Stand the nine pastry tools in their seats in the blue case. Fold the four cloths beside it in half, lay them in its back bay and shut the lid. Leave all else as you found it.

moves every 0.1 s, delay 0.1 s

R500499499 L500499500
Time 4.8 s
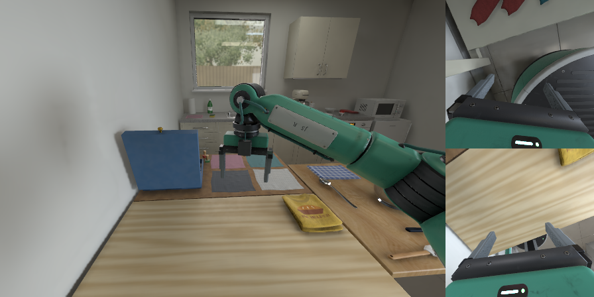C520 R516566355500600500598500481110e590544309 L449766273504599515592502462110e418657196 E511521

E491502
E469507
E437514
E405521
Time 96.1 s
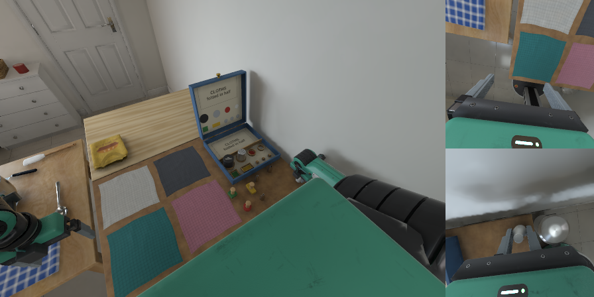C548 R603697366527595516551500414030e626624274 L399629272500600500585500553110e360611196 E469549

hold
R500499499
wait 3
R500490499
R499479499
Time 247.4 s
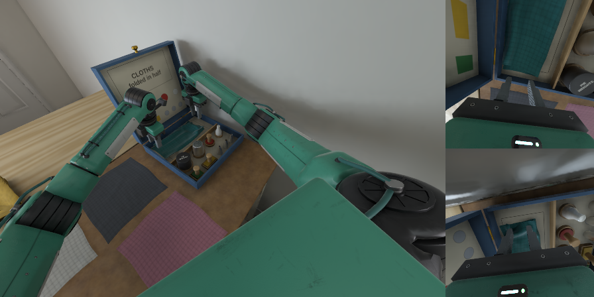C548 R470636418500600500581500441030e535596353 L431634369492599506580510441036e404597280 E469549

L500498498
hold
hold
R499500499501500500496
R498503499502500501487
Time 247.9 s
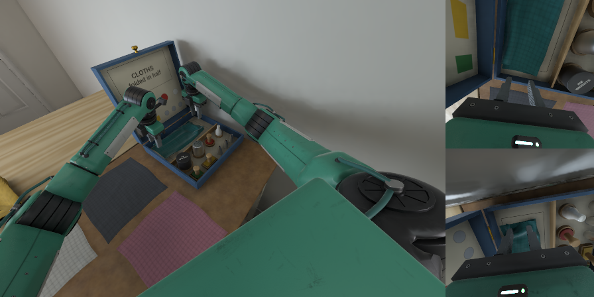C548 R469637418500600500581500441030e535596353 L431634369492600506580510441036e404597280 E469549

R496505498504500502500
R496506498505500503492
R495507499505500504500
R495507499505500503493
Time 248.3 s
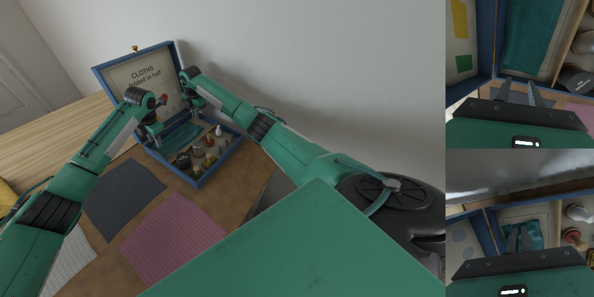C548 R468639418497600506581506441007e537598353 L431634369492600506580510441036e404597280 E469549

R496508499504500503500
R496508499504500503500
R497509500
R497510500
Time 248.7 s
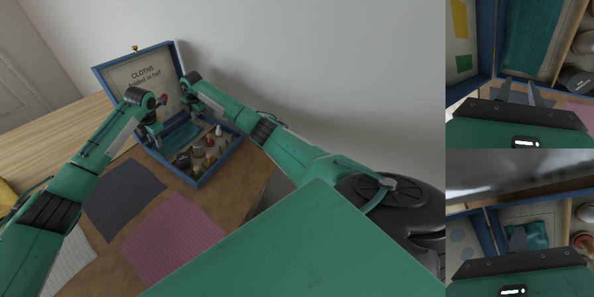C548 R466644419492599512580513442000e540602351 L431634369492600506580510441036e404597280 E469549

R497509499
R498506499
R500502499
hold
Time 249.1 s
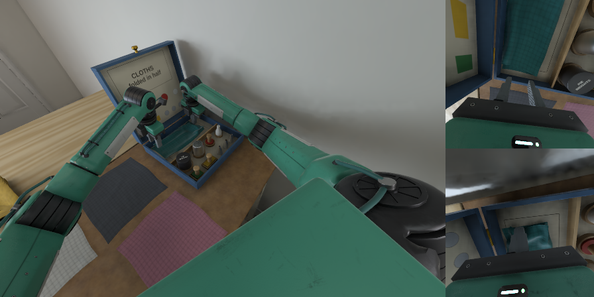C548 R465648419492599512580513442000e539603350 L431634369492600506580510441036e405597280 E469549

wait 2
R499499499
R499501499
R499503498
R500504498
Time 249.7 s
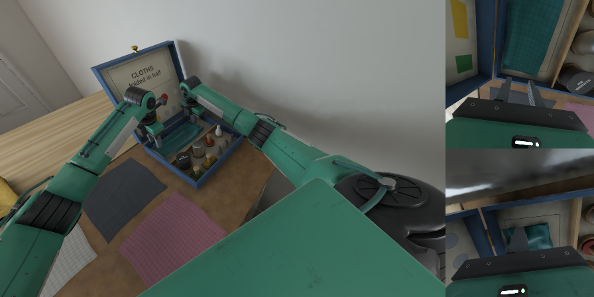C548 R465648419492599512580513442000e539603350 L431634369492600506580510441036e404597280 E469549

R500504499
R499504500
R497503500
R496500501
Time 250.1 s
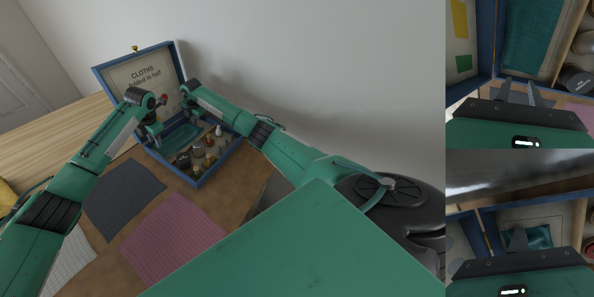C548 R464651420492599512580513442000e538604350 L431634369492600506580510441036e404597280 E469549

R496499502
R496499502
R496499502
R495499502
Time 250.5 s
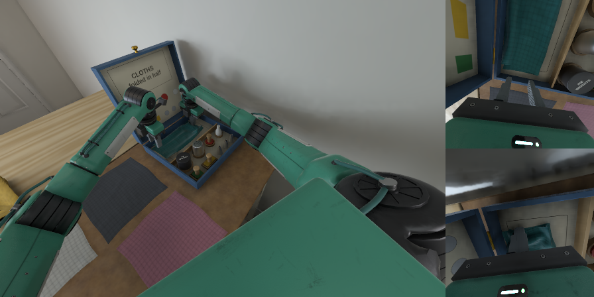C548 R463651421492599512580513442000e535602350 L431634369492600506580510441036e404597280 E469549

R495499502
R495499502
R496499502
R496499502
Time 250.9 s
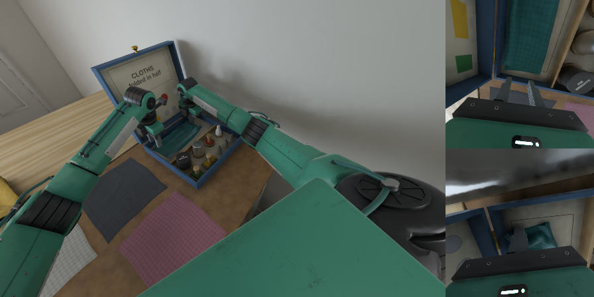C548 R461651422492599512580513442000e532601351 L431634369492600506580510441036e405597280 E469549

R496499501
R496499500
R498499500
hold
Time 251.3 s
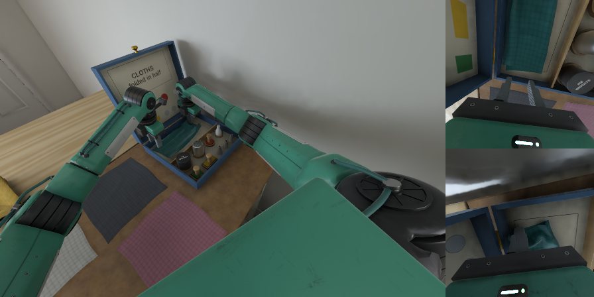C548 R459651423492599512580513442000e530599351 L431634369492600506580510441036e405597280 E469549

hold
R500498499 L500499498500500500495
R501495499 L502501498499500499500
R501491499 L504503499499500498492
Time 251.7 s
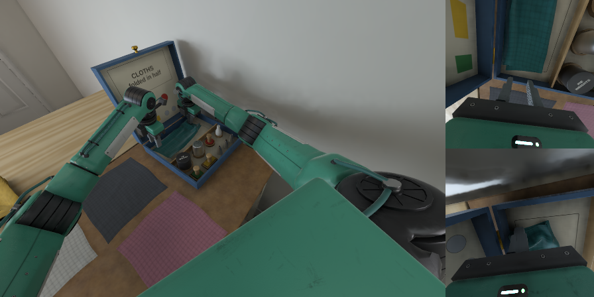C548 R459651423492599512580513442000e530599351 L431634369492600506580509441031e405597280 E469549

R502487500 L507505499499500498500
R503485499e497497501 L508506498499500498492
R505488495499500499500 L509507498499500498500
R507492491498500498500 L509507499499500498493
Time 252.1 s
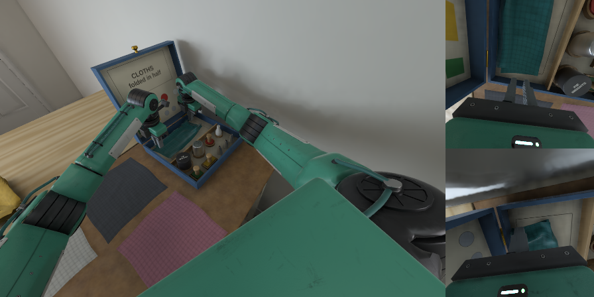C548 R461646424492599512580513442000e531598351 L434637369496600504580506441015e406598280 E469549

R509494488496500498500 L509506499498500498500
R511497487496500497500 L509506499498500498494
R512498487496500497500 L508507499
R511498486496500498500 L507508498499500498500
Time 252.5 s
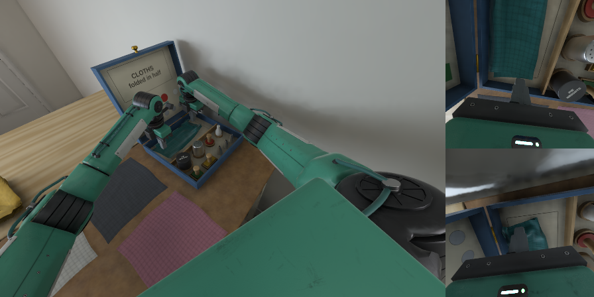C548 R465644418497600506581506441000e535600351 L439641369498600501580502441000e410599281 E469549

R511498486496500497500 L504509498
R510499487496500497500 L502510499
R506503490497500498500 L500510500
R504508493 L500510499
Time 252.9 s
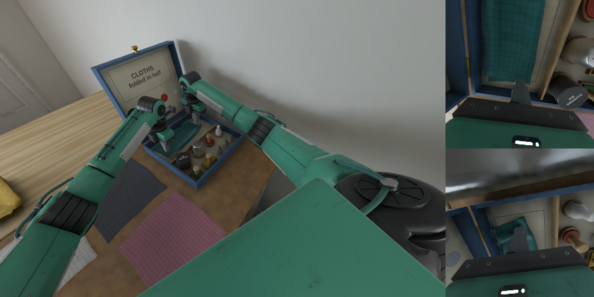C548 R469645414500600501581500441000e538601351 L440645369500600500580500441000e412601281 E469549

R502510496 L500509499
R500510498 L500508499
R499508499 L500506499
R500506498 L500504498
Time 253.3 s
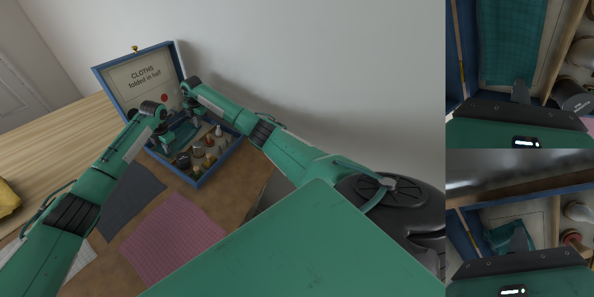C548 R470649413500600500581500441000e539603350 L440649369500600500580500441000e413603281 E469549

R500502498 L500502498
hold
hold
L500498499
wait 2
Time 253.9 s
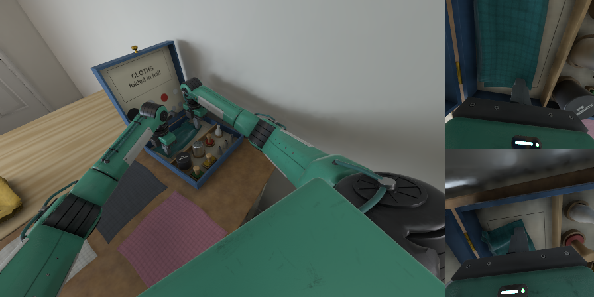C548 R470650413500600500581500441000e539603350 L440650369500600500580500441000e413603281 E469549

R500499499
R500500499 L500500499
hold
R500500498 L500501498
R500500498
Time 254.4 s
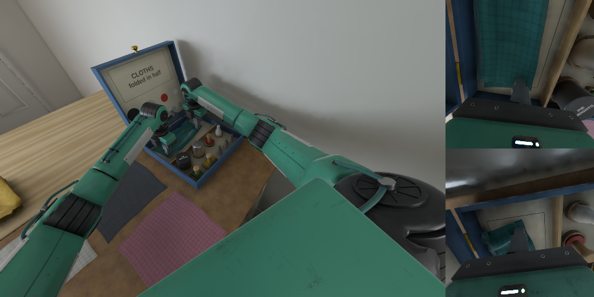C548 R470651413500600500581500441000e539604350 L440651369500600500580500441000e413603281 E469549

R500500499 L499500499
R500500499
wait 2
L500500498
R502500497
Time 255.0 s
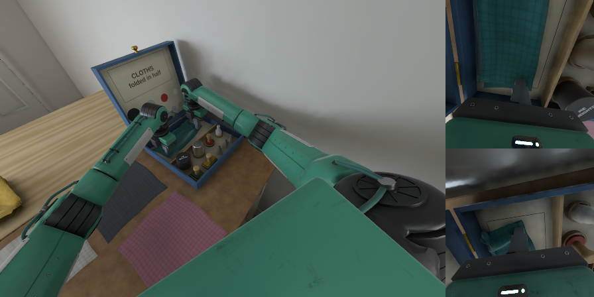C548 R470651413500600500581500441000e539604350 L440651370500600500580500441000e413603281 E469549

R504500496 L501501499
R506500496 L502501499
R507500496 L502501499
R507500496 L502501498
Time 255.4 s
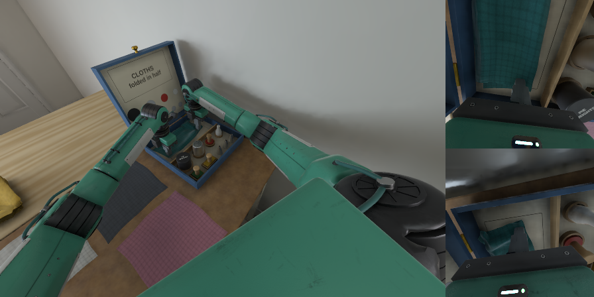C548 R471651412500600501581500441000e541605350 L441651370500600500580500441000e413603281 E469549

R506500496 L503500498
R506500496
R507500496 L502501499
R506500496 L502500499
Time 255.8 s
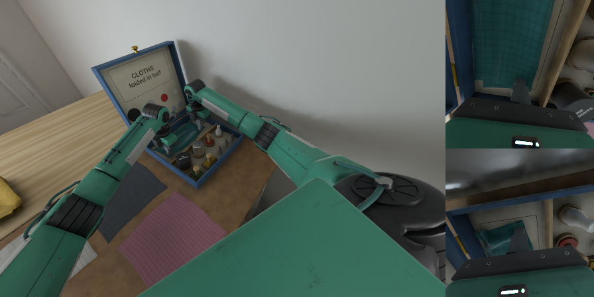C548 R474651411500600501581500441000e544606350 L441651370500600500580500441000e414603281 E469549

R505500496 L502500499
R504500496 L502500499
hold
hold
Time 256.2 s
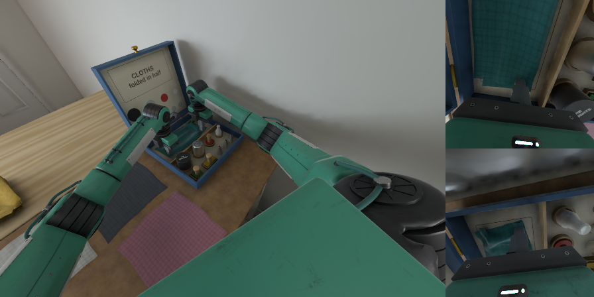C548 R476651410500600501581500441000e547607350 L442651370500600500580500441000e414603281 E469549

hold
R501498499 L500498498
R501492499e496491500 L500492498e501492501
R500482499e496482500 L500483499e502482501
R499474498500500500500e496476501 L500475499e502476502
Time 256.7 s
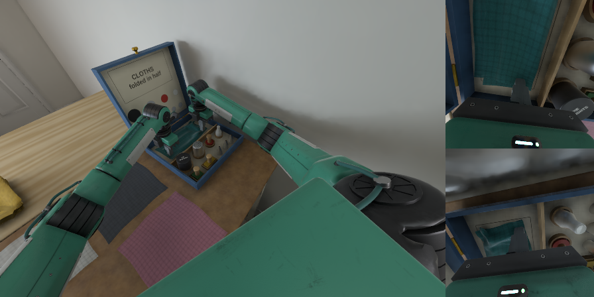C548 R476651409500600500581500441000e547607349 L442651369500600500580500441000e414603280 E469549

R500472498e496476501 L500472498e501476502
R500474499e496477501 L500474498e501477502
R500478499e496478501 L500478499e502478501
R500483498e496480500 L499484499e503480501
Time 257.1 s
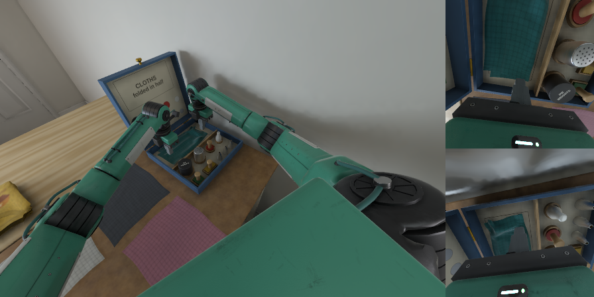C548 R476649410500600500581500441000e547606350 L442650369500600500580500441000e414603281 E469549

R500491498e496487499 L500491498e503486500
hold
hold
hold
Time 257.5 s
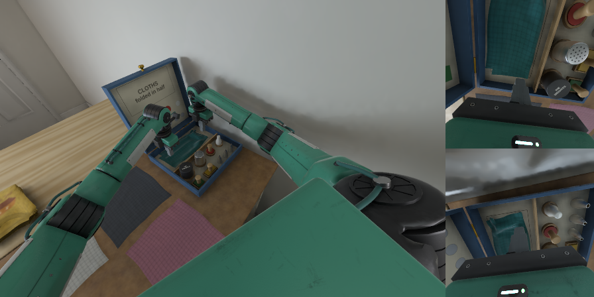C548 R476652409501600500581500441000e547607349 L443652369500600500580500441000e414604281 E469549

hold
R493497492500500500510 L494497492501500500510
R486497484500500500512 L487497484500500500512
R478497476 L479498476500500500500
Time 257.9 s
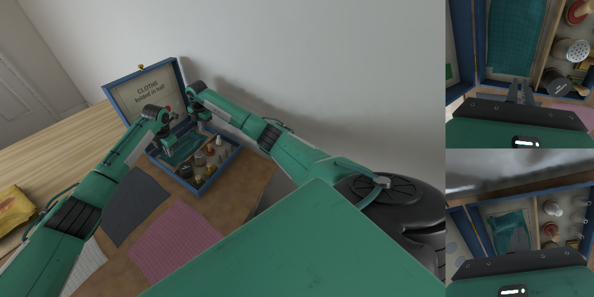C548 R473651406500600500581500441012e545607349 L440651366500600500580500441012e410606278 E469549

R474496471500501500508 L476497471500500500508
R472496469 L475497469
R473496470500500500507 L475497470500501500508
R472497469 L475497470
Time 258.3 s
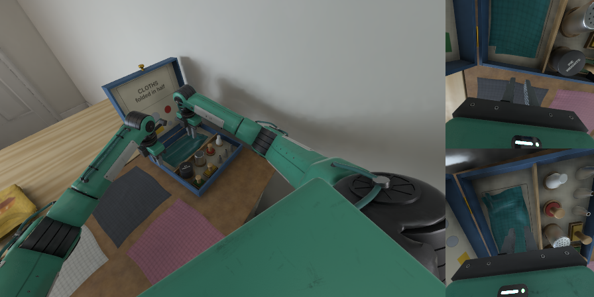C548 R462650394500600500580500440027e541610347 L429650354500600501580501440028e398611267 E469549

R473497469500501500508e484499498 L475497470499500500508
R473497469 L475497470
R473496470500500501503 L475497469
R473498469e482498498 L476499469e474500473
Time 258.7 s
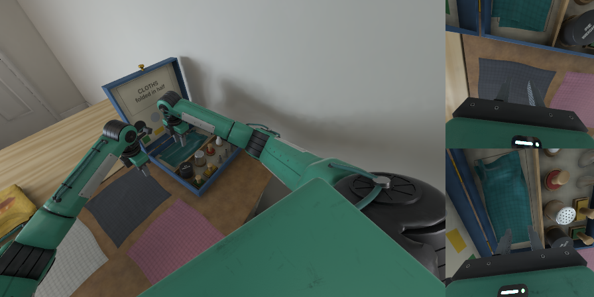C548 R451649383500600500580500440038e536610346 L420649343500600500580501440036e390614259 E469549

R474499469e482496498 L476500470500501500500e469492473
R474501469 L476502470e472493472
R475502468 L477503469500500500503
R476503467 L477503469
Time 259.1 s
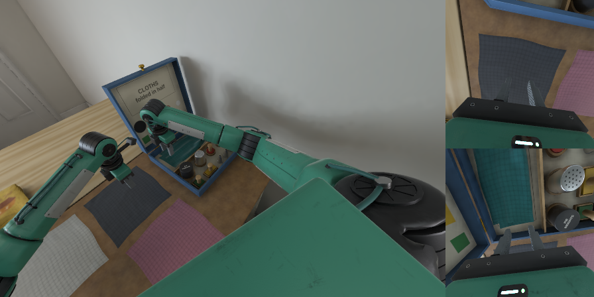C548 R439650370500600500580500440038e529610344 L409650330499600501580501439036e378613246 E469549

R476502467 L477502469
R476502468 L477503469
R477503469e480495495 L477503470
R478505470e481495495 L478505472
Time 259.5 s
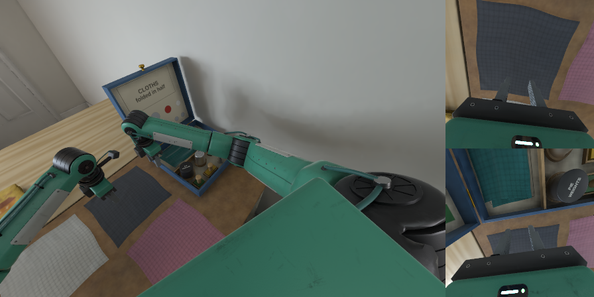C548 R427651354500600500580500440038e518611340 L397652315500600501580501440039e368613228 E469549

R480506472 L481508474
R485512479 L487513481
R491516487 L492516488
R496517494 L497516495
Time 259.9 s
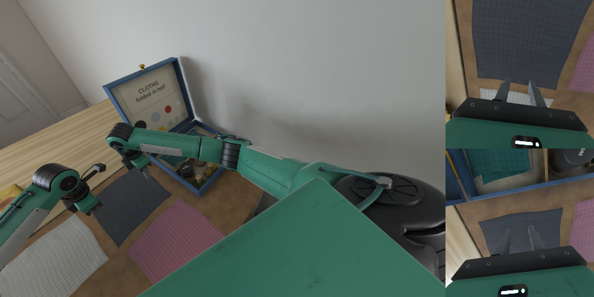C548 R420657345500600500580500440038e512612337 L391657306500600501580501440039e365613218 E469549

R500515499 L500514499
R502509500 L502508500
hold
hold
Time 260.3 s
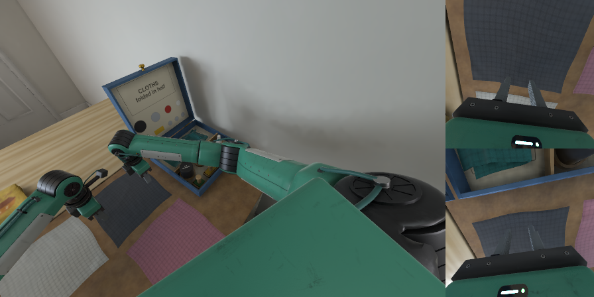C548 R419661344500600500580500440038e512613335 L390662306500600501580501439039e366614217 E469549

hold
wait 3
R502499501 L502499501
hold
R502499501
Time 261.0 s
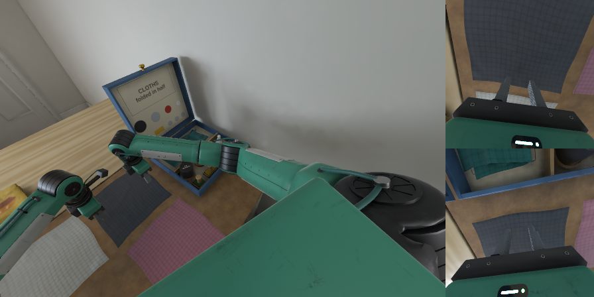C548 R420661345500600500580500440038e512613336 L391662306500600501580501440039e366615217 E469549

hold
hold
R501502499 L501502499
R501506499 L501506499
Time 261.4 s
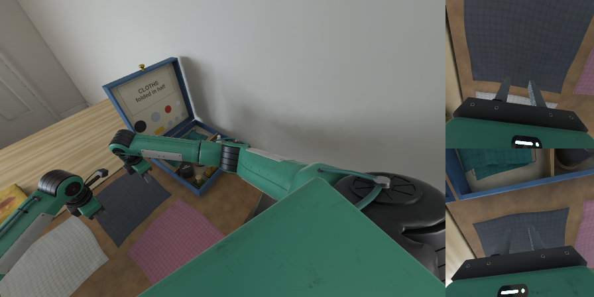C548 R420662345500600500580500440038e512613336 L391662306500600501580501440039e366615217 E469549

R501510500 L501509499
R501511500 L501511499
R501511499 L501511499
R502510499 L501510499
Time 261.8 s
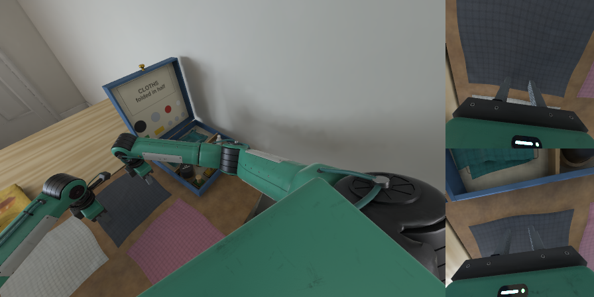C548 R420667345500600500580500440038e512615335 L390667306500600501580501440039e367616216 E469549

R502508499 L501507499
R501505500 L501505500
R501502500
R501500499
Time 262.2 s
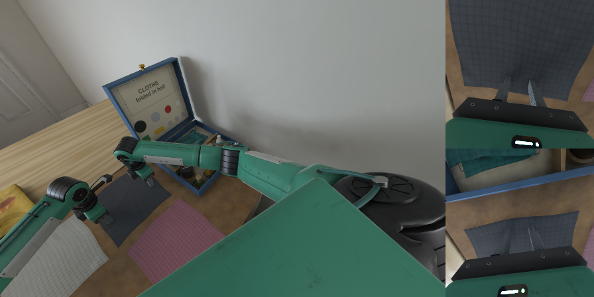C548 R420670345500600500580500440038e512616334 L390670306500600501580501440039e367617216 E469549

hold
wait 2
R501500500 L501501500
R501502500 L501502499
R501503500 L502502499
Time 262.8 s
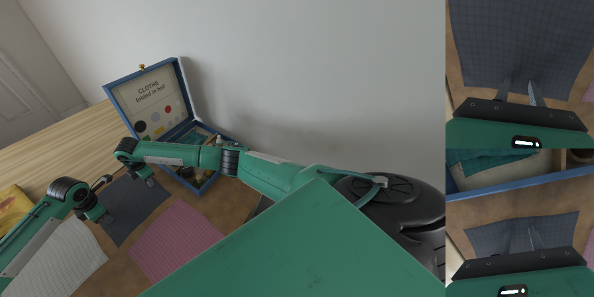C548 R420670345500600500580500440038e512616334 L390670306500600501580501440039e367617216 E469549

R501503499 L501503499500500500497
R501503500
hold
hold
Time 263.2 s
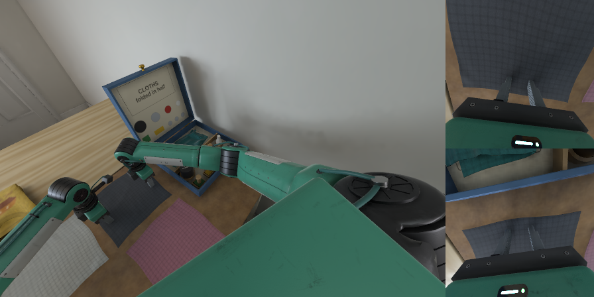C548 R419671345500600500580500440038e512616334 L390671306500600501580501439036e367617216 E469549

hold
hold
L500503500500500500500
R501503500499501500500 L500502500499500499500
R501503499499501499500
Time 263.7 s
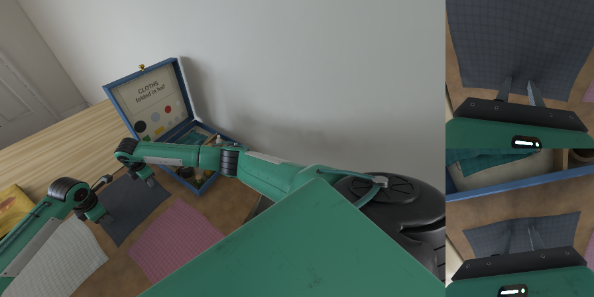C548 R419671345500600500580500439038e511616334 L390671306501600500580499439036e367617216 E469549

R501503499499500499500 L501503500499500499503
hold
L500503500
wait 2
L500502500
L500502500500500500500
